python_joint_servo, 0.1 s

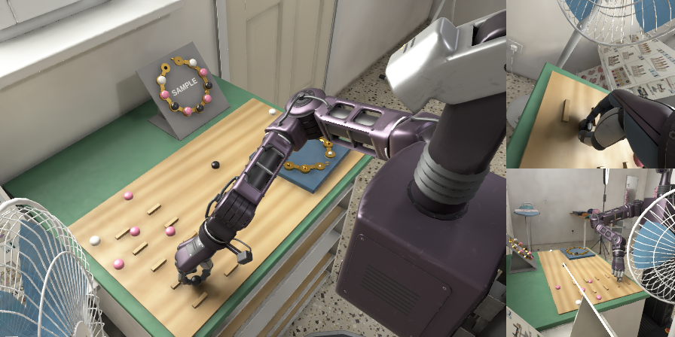R joints 74 16 -106 110 38 -50 52, 389 120 24, 0 0 -100, 50 87 0, 9, tips 13 24 104, 13 55 105, 5 37 58, -8 33 52, -17 33 47. Torso joints 580. Base. Camera 18 370 793, 45 -54 -71, -77 -64 0
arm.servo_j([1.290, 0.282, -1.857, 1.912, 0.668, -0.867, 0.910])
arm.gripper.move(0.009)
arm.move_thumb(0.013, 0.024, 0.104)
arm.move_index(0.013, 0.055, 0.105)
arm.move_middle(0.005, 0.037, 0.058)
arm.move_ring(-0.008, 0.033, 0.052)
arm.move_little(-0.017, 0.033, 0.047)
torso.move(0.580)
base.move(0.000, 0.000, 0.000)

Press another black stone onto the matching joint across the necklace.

arm.servo_j([1.351, 0.313, -1.836, 1.972, 0.730, -0.892, 0.904])
arm.gripper.move(0.000)
arm.move_thumb(0.014, 0.035, 0.101)
arm.move_index(0.014, 0.045, 0.102)
arm.move_middle(0.005, 0.037, 0.056)
arm.move_ring(-0.008, 0.034, 0.051)
arm.move_little(-0.017, 0.033, 0.046)
